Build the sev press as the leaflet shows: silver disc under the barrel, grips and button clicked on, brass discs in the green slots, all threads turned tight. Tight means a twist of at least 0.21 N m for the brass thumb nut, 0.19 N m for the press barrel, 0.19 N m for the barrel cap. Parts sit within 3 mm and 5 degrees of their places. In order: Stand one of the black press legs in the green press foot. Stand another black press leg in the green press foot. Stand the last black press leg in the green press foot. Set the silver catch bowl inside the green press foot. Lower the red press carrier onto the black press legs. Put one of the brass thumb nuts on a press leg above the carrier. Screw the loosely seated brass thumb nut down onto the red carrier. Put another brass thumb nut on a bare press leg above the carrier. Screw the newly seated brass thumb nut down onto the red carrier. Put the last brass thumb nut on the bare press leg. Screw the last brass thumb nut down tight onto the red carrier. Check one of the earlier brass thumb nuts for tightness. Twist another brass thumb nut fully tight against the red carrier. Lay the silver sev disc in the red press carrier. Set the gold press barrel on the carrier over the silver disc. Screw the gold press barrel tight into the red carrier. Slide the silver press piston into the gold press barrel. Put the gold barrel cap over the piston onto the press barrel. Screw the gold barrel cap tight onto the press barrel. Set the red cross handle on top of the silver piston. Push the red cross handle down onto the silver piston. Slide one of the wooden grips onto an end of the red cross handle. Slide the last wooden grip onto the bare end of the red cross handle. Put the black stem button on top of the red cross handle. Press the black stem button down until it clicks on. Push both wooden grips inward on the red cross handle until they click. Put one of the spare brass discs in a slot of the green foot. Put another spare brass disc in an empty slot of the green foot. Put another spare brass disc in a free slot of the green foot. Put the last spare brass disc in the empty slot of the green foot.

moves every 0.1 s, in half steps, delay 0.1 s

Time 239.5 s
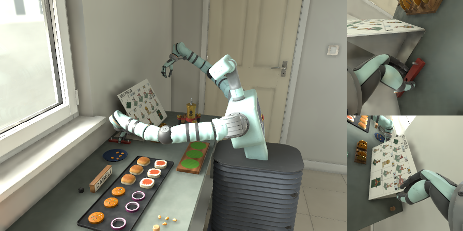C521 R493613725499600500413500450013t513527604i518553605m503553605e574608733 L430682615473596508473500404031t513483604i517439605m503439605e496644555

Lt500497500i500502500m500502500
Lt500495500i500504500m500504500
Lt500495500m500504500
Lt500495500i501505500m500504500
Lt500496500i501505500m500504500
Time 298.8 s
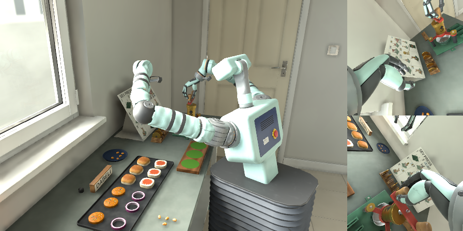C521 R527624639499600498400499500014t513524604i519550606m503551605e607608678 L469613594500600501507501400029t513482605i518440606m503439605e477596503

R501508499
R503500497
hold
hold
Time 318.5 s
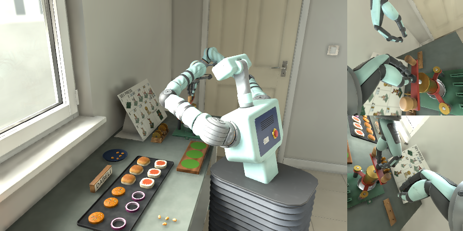C521 R538613679500600500403500474005t513530605i518548605m504548605e619610679 L531624652500600501533501406004t513469604i518452605m503452605e498605572

L503512497
L501516499i500499500
L499520499
L500524500
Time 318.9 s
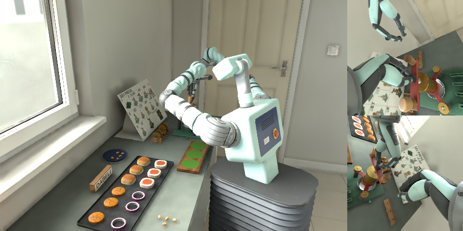C521 R538613679500600500403500474005t513530605i518548605m504548605e619610679 L531625652500600501534501406005t513470604i518452605m503452605e498605572

L500526500t500499500m501500500
Lt501494499i500504499m501502500
hold
L500526500m500503500
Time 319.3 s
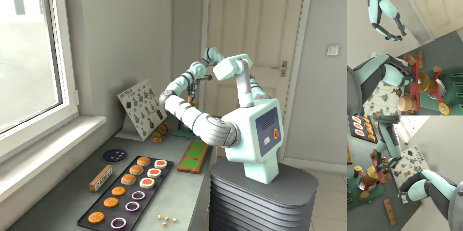C521 R538613679500600500403500474005t513530605i518548605m504548605e619610679 L531625652499600501534502406006t513469604i518451605m504450605e498606572

Lt500495498
hold
L500516500
L500508500
L500500497e502508504
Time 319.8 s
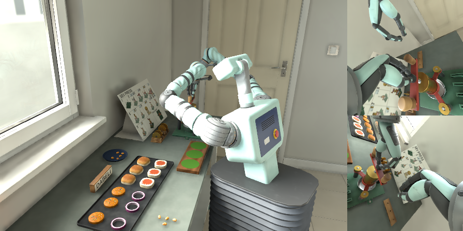C521 R538613679500600500403500474005t513530605i518548605m504548605e619610679 L530625652500600501534501406006t513470604i518452605m503450605e498606572

L501492496
L501488496i499503499
L501484496
L501472496t500497500
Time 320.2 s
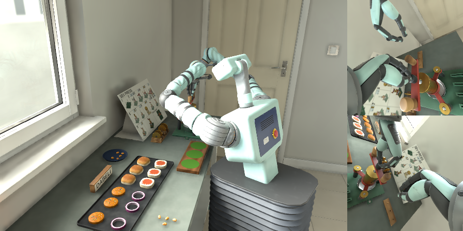C521 R538613679500600500403500474005t513530605i518548605m504548605e619610679 L530623653500600500534500406000t513465603i517455604m503453605e498605572

R501498493 L501462493t500504502i500497501m500499501
R498500487 L500468489
hold
hold
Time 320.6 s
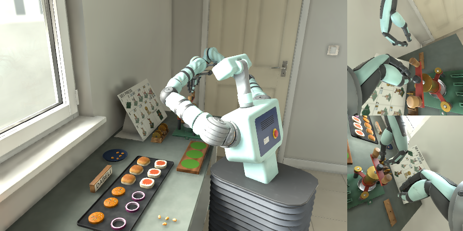C521 R538613678500600500403500475005t513530605i518548605m504548605e619610679 L530618651500600500534500406004t513468604i517452605m503452605e499602572

L498498496t500501500
hold
R501496496 L501496496
R498498487 L500492489
R496500475 L497486480
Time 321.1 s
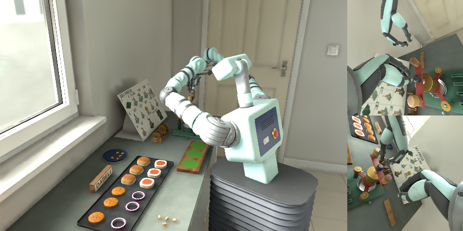C521 R537613678500600500403500474005t513530605i518548605m504548605e619610679 L530618651500600500534500406005t513469604i517452605m503452605e498601571

R490504455 L493486463
R486506440 L489490445
R486504442 L487494447
R490502458 L492496462
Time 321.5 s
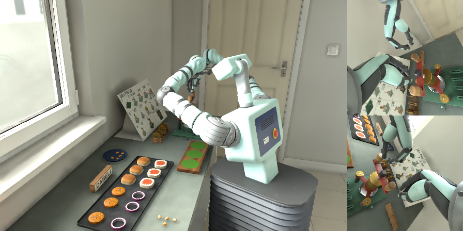C521 R535615668500600500403500475005t513530605i518548605m504548605e618610679 L528616643500600501534501406005t513469604i517452605m503452605e493599565

R497500477 L497498480
R501500493499500501500
R501498499
L500496497
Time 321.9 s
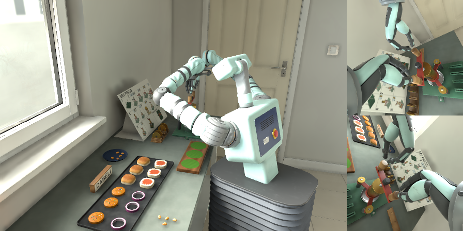C521 R534616664500600500403500475005t513530605i518548605m504548605e617610679 L527616639500600501534501406005t513469604i517452605m503452605e491599563

hold
hold
hold
hold
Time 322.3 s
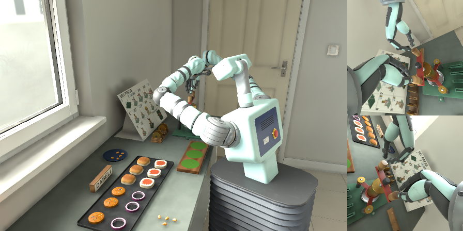C521 R534615664500600500403500474005t513530605i518548605m504548605e617610679 L527616639500600500534500406005t513469604i517452605m503452605e491599563

R500498497
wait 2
R500506497 L501506496
R500514497 L501516496499500499500
R499516499 L500516497
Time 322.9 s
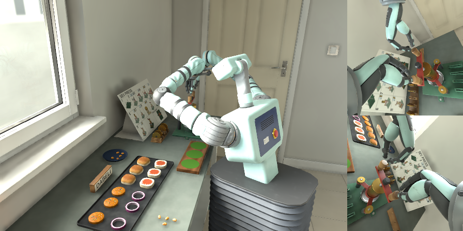C521 R534617664500600500403500474005t513530605i518548605m504548605e618611680 L527617639500600500534500406005t513469604i517452605m503452605e491600563

R499512499 L500514497
R500510497501500499500 L501510496
R501506496 L501508496
R501506496m500501501 L499508499
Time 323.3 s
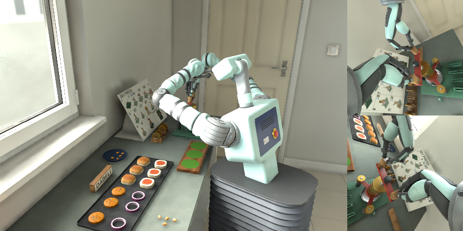C521 R533619665500600500403500475005t513530605i518548605m504547604e618612680 L527619639501600500534500406004t513469604i517452605m503452605e490601563

R499508499m500502502
R499512501 L496510502
R500514500 L497514500
R499518499t500501499 L499518499
